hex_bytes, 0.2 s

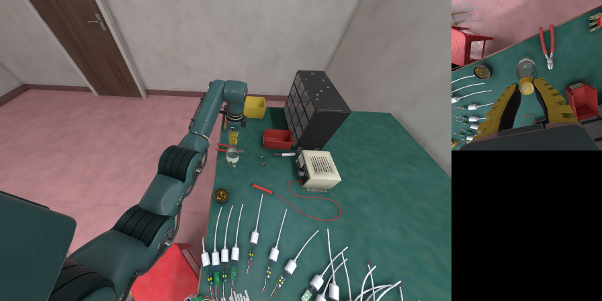R 36 510 465, 0 100 1, 20 -1 98, 24. Base. Head 98 52. Camera 1478, 0 79 62, 100 0 0

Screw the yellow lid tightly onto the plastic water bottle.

80A7F184D800800800EC2800800800800800
